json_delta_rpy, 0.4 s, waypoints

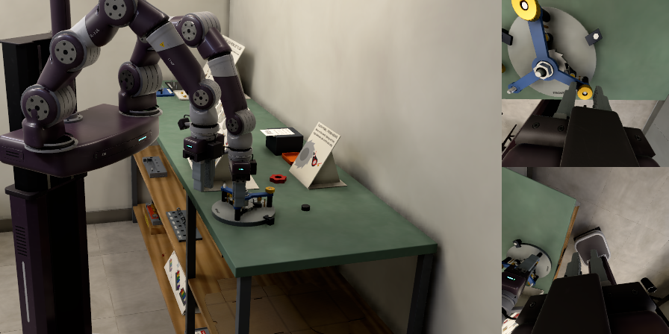R 446 -86 194, 0 0 -100, -24 -97 0, 21. L 438 123 76, 1 0 -100, 56 -83 0, 34. Base. Camera 1165 -1319 756, -41 85 -34, 89 45 4

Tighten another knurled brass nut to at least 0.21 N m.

{"right": {"position": {"x": 0.0, "y": -0.2, "z": -0.1}}, "left": {"position": {"x": 0.0, "y": 0.1, "z": -0.3}, "rotation": {"roll": -0.5, "pitch": 0.5, "yaw": 56.4}}}
